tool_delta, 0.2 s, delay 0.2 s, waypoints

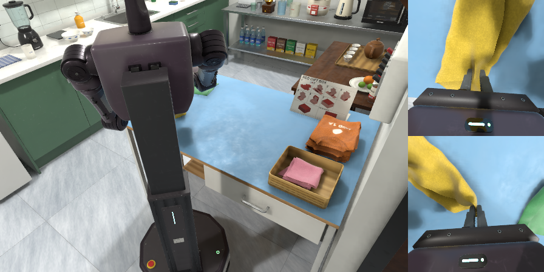R -187 868 1434, 0 100 4, 11 -4 99, 4. L -316 915 1284, 0 100 0, 82 0 -57, 17. Base. Camera 1739, -4 63 77, 100 6 0

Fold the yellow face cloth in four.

R500500500499499500497 L500497503500500500490 B500500500
